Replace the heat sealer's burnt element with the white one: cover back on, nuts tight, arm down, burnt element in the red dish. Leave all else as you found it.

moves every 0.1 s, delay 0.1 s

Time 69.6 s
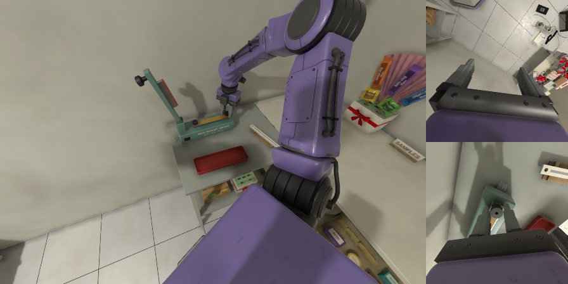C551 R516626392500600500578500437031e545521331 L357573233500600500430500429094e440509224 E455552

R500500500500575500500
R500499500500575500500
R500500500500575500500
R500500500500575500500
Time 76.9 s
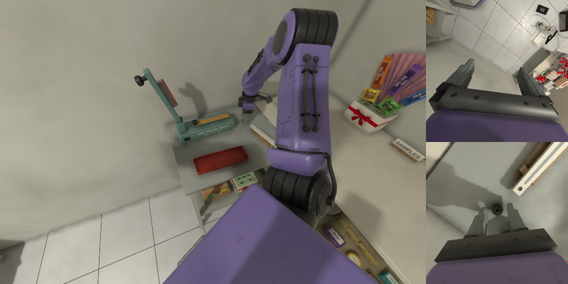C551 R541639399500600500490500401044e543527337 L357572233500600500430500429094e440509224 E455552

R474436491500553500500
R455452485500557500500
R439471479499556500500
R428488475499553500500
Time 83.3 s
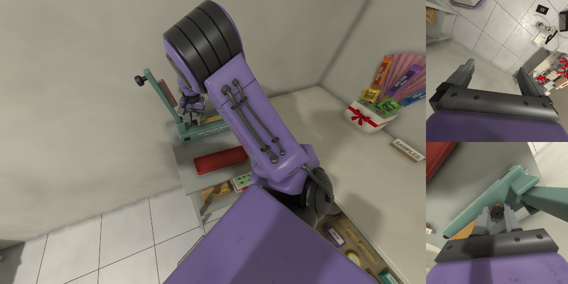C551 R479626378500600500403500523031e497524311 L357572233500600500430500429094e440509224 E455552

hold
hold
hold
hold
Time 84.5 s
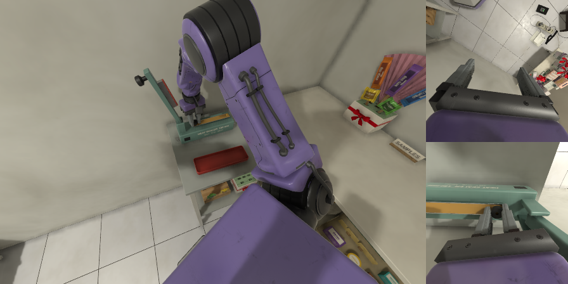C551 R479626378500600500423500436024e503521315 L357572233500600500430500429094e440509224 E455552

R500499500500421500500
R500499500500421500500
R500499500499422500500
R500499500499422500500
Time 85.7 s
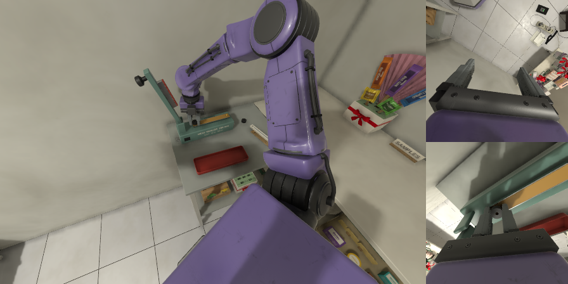C551 R479626378500600500599500510024e531523333 L357573233500600500430500429094e440509224 E455552

R500499500500487500500
hold
hold
hold
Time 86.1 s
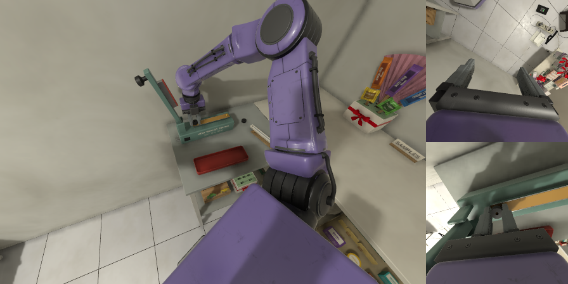C551 R479626378500600500596500528024e534525335 L357573233500600500430500429094e440509224 E455552

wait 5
R500499500500524500510
R500499500500547500507
R500499499500567500500
R500499499501574500500
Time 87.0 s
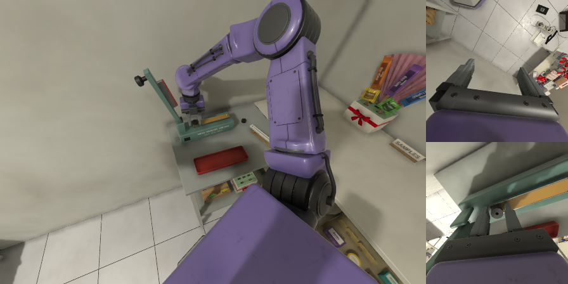C551 R479626378500600500600500510034e532524333 L357573233500600500430500429094e440509224 E455552

R500499500501577500500
R500500500501578500500e465491477
R500500500500579500500
R500500500500579500500
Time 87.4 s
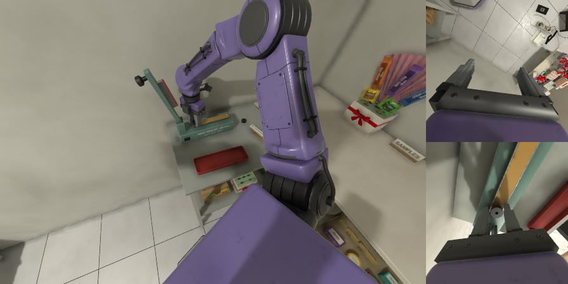C551 R479626378500600500575500434031e523520327 L357573233500600500430500429094e440509224 E455552

R500499500500579500500
R500499501500579500500
R500500500500579500500
R500500500500578500500
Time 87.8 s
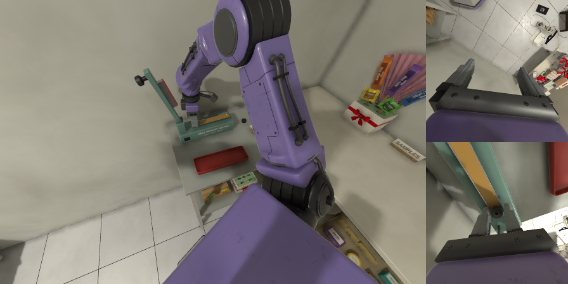C551 R479626378500600500499500400031e513519321 L357572233500600500430500429094e440509224 E455552

R500500500500578500500e470506482
R500500500500578500500
R500500500500579500500
R500499500500579500500
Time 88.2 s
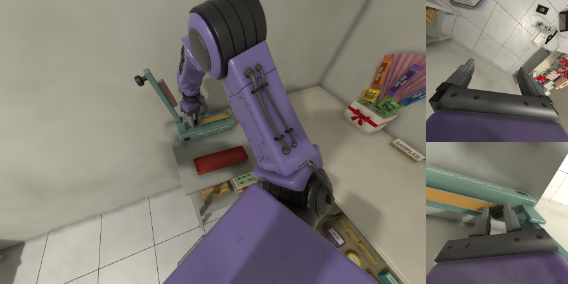C551 R479626378500600500424500435031e503521315 L357572233500600500430500429094e440509224 E455552

R500500500500579500500
R500500501500575500500
R500500500500555500500
hold
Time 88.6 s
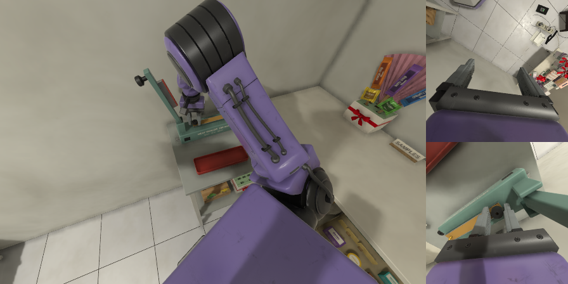C551 R479626378500600500401500514031e497523311 L357573233500600500430500429094e440509224 E455552

hold
R500500500
R500500500500501500500
hold
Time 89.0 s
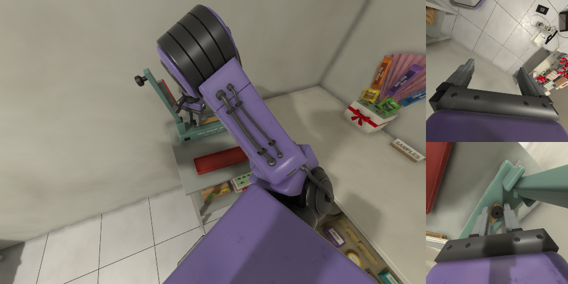C551 R479626378500600500408500540031e495524310 L357573233500600500430500429094e440509224 E455552

hold
R500500500500477500485e503499502
R500499500500453500500
R500499500500433500500
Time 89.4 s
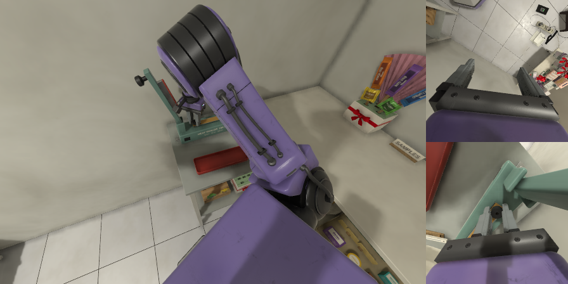C551 R479626378500600500405500531025e495524310 L357573233500600500430500429094e440509224 E455552

R500499500500425500500
R500499500500422500500
R500499500500421500500e523492514
R500499500500421500500
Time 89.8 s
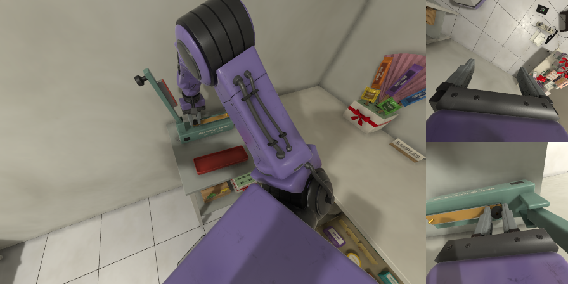C551 R479626378500600500411500454025e501522313 L357572233500600500430500429094e440509224 E455552

R499499500500421500500
R499499500500421500500
R499499500500421500500
R499499500499421500500
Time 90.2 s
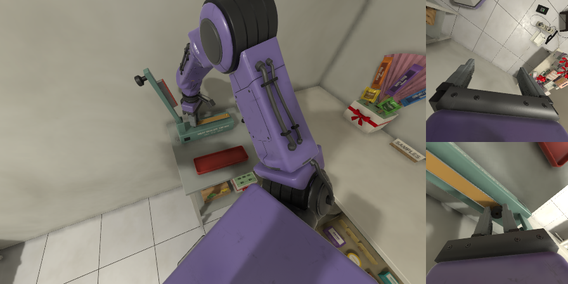C551 R479626378500600500477500403025e509520318 L357572233500600500430500429094e440509224 E455552

R499499500499422500500e530500519
R499499499499422500500
R499499499499421501500
R499499499499421501500
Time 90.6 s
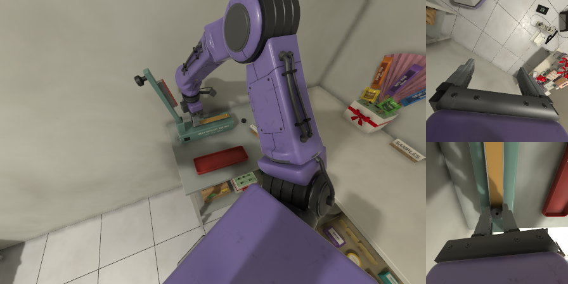C551 R479626378501600501558500419025e518519324 L357572233500600500430500429094e440509224 E455552

R499499499499421500500
R499499499499421500500
R500499499499425500500
R500499499499445500500
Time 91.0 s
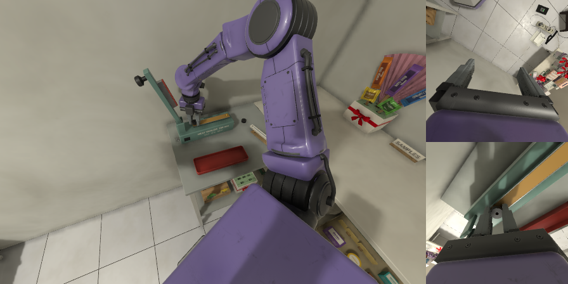C551 R479626378500600501600500491025e528522330 L357572233500600500430500429094e440509224 E455552

hold
hold
hold
hold
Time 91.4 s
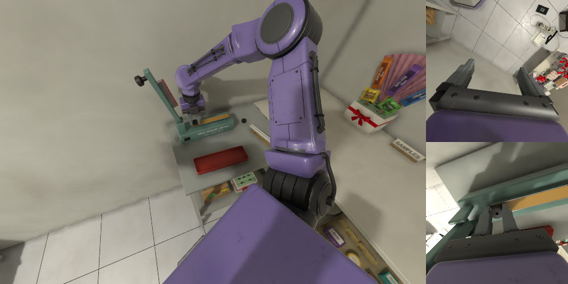C551 R479626378500600500596500527025e534525334 L357573233500600500430500429094e440509224 E455552

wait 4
R500499498
hold
hold
R500500498500523501510
R500500498500547501506e479490486
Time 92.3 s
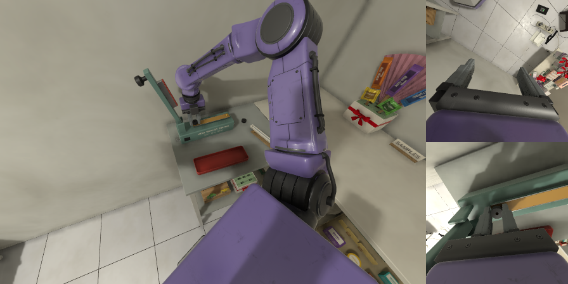C551 R479626378500600500596499527025e534525334 L357573233500600500430500429094e440509224 E455552

R500499499500567500500
R500499500500575500500
R500499501500577500500
R500500501500578500500
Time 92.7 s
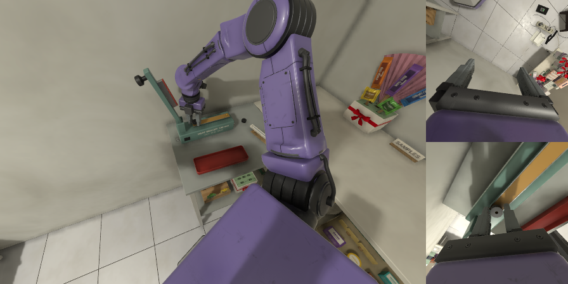C551 R479626378500600500592500460031e527521330 L357572233500600500430500429094e440509224 E455552

R501500500500578500500
R500500500500579500500
R500500500500579500500
R500500500500579500500
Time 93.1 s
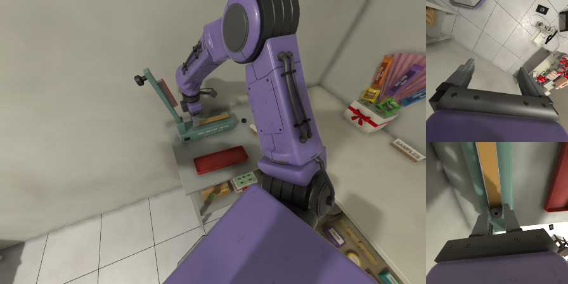C551 R479626378500600500531500405031e517519323 L357572233500600500430500429094e440509224 E455552

R500500501500578500500
R500500500500578500500e468504481
R500499500500578500500
R500499500500579500500
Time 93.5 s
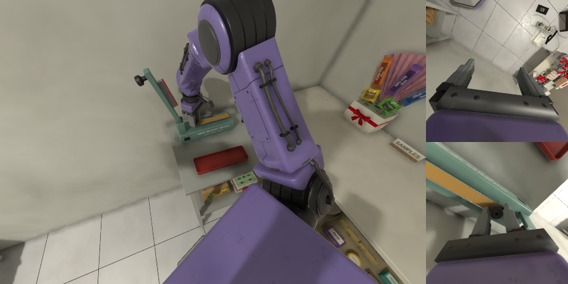C551 R479626378500600500449500414031e508520318 L357572233500600500430500429094e440509224 E455552

R500500500500579500500
R500500500500579500500
R500500500500579500500
R500500500500575500500e479511487
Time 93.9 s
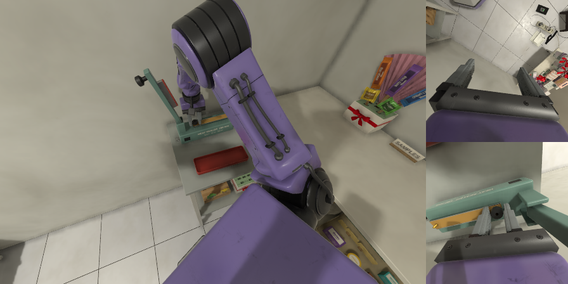C551 R479626378500600500402500483031e500522313 L357573233500600500430500429094e440509224 E455552

R500499500500555500500
hold
R499499500500513500500
R500500501
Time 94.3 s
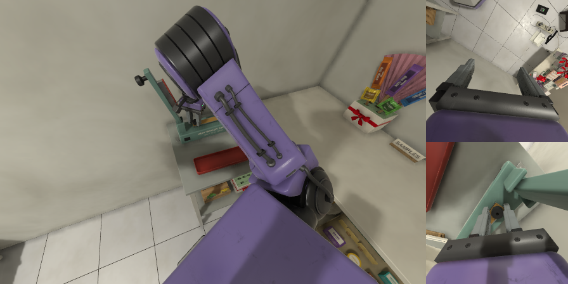C551 R479626378500600500408500538031e494524309 L357572233500600500430500429094e440509224 E455552

hold
hold
R500500500500476500485
R500500499500453500500
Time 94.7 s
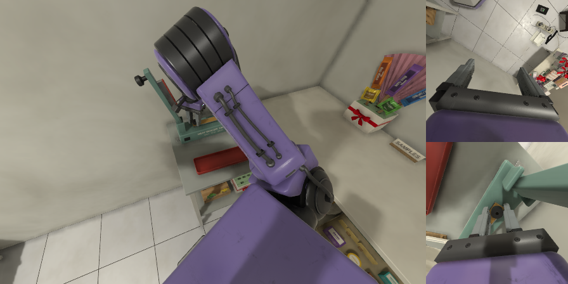C551 R479626378500600500408500540028e494525309 L357572233500600500430500429094e440509224 E455552

R500500499500433500500
R500500499500425500500e519491511
R500500499500422500500
R500500499500422500500
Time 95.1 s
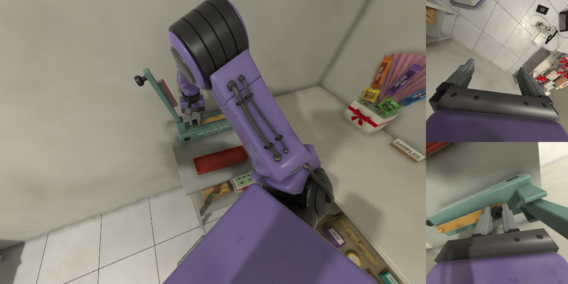C551 R479626378500600500404500473025e499522312 L357572233500600500430500429094e440509224 E455552

R500500499500421500500
R500500499500421500500
R500500499499421500500
R500500499499421500500e528497518
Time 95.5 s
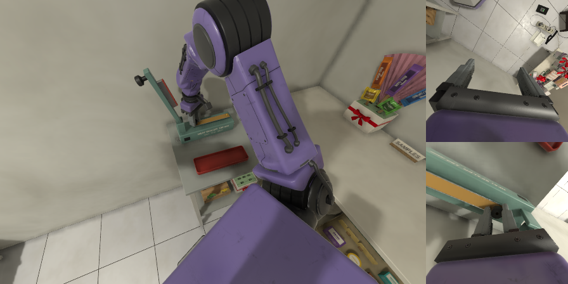C551 R479626378500600500456500410025e506520316 L357572233500600500430500429094e440509224 E455552

R500500499499421500500
R499500499499421500500
R499500499499421500500
R499500499499421500500
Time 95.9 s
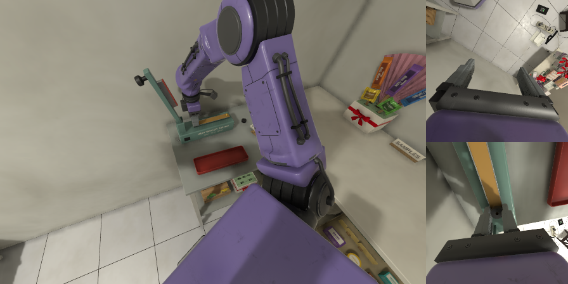C551 R479626378501600501539500408025e515519322 L357572233500600500430500429094e440509224 E455552

R500500499499421500500
R500500499499421500500
R500500498499421500500e533511521
R500500498499425500500
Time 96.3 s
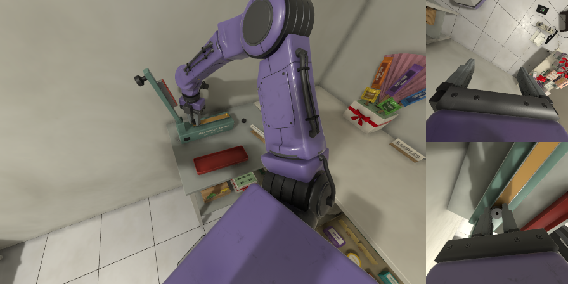C551 R479626378500600501595500469025e526521328 L357572233500600500430500429094e440509224 E455552

R500500499499445500500
R500500499499468500500
R500500499499486500500
hold
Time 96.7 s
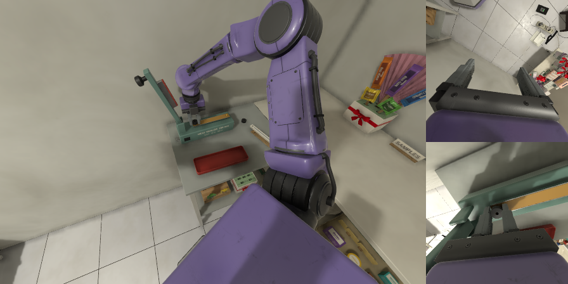C551 R479626378500600501597500526025e533524333 L357573233500600500430500429094e440509224 E455552

hold
hold
R500500499500524500510
R500500498500547500506
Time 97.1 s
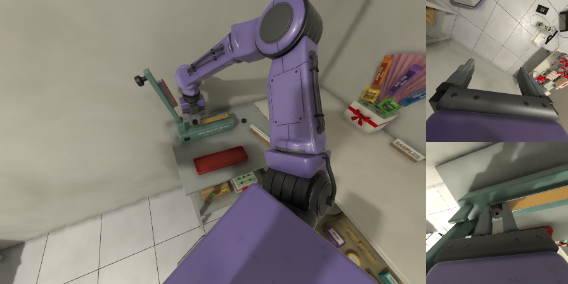C551 R479626378500600500596500528025e534524334 L357573233500600500430500429094e440509224 E455552

R500499499500567500500
R500499500500575500500
R500499500500578500500
R500500501500578500500
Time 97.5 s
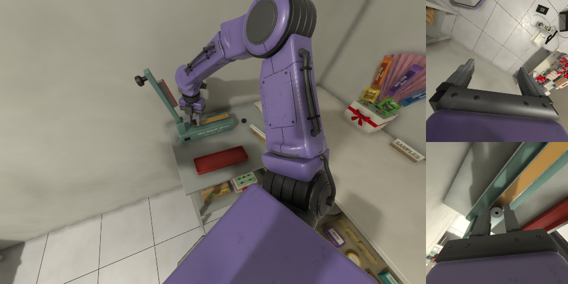C551 R479626378500600500592500461031e527521330 L357573233500600500430500429094e440509224 E455552

R500500500500578500500e466495479
R500500500500579500500
R500499500500579500500
R500499500500579500500
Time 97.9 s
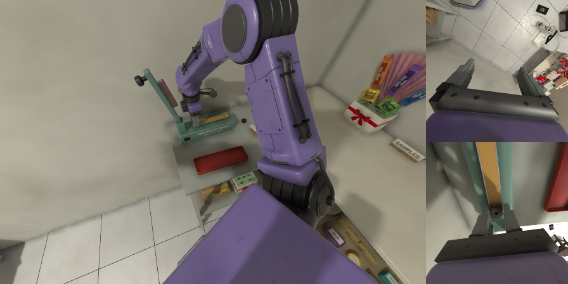C551 R479626378500600500531500405031e517519323 L357573233500600500430500429094e440509224 E455552

R500500501500578500500
R500500501500578500500
R500500500500578500500e470507482
R500500500500579500500
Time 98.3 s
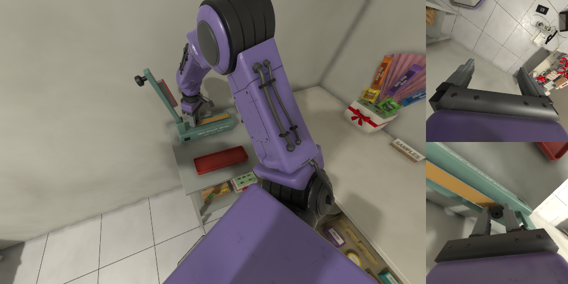C551 R479626378500600500449500414031e508520318 L357572233500600500430500429094e440509224 E455552

R500500500500579500500
R499499500500579500500
R500500500500578500500
R500500500500575500500
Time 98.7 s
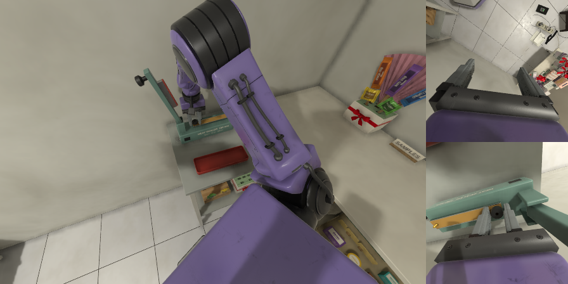C551 R479626378500600500402500483031e499522312 L357572233500600500430500429094e440509224 E455552

R500500500500555500500
R500500500500532500500
hold
hold
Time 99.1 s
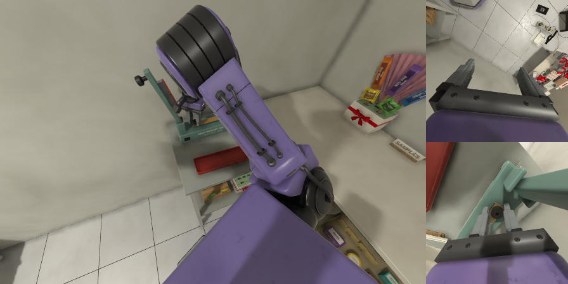C551 R479626378500600500408500538031e495524310 L357572233500600500430500429094e440509224 E455552

hold
hold
R500500500500476500485
R500500500500453500500
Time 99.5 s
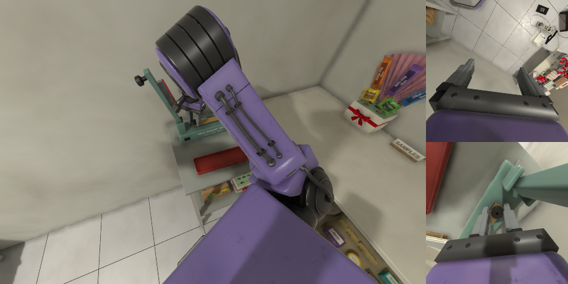C551 R479626378500600500408500540031e494525309 L357572233500600500430500429094e440509224 E455552

R500499500500433500500
R500499500500425500500
R500499500500422500500
R500499500500422500500
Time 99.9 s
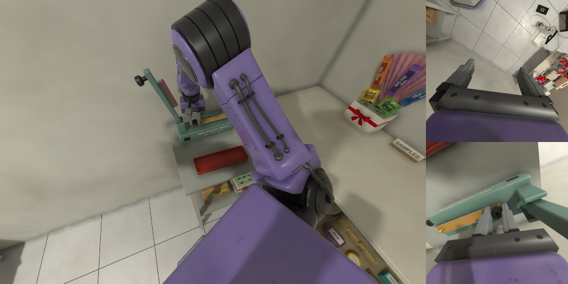C551 R479626378500600500404500473024e499522313 L357572233500600500430500429094e440509224 E455552

R500499500500421500500e526493515
R500499500500421500500
R500499500500421500500
R499499499500421500500
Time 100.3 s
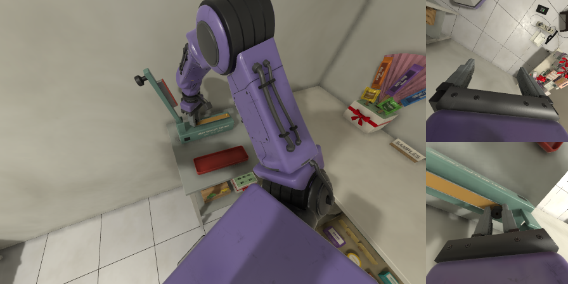C551 R479626378500600500457500410024e508520317 L357572233500600500430500429094e440509224 E455552

R499499499499421500500
R499499499499421500500
R499499499499421500500e531503519
R499499499499421500500
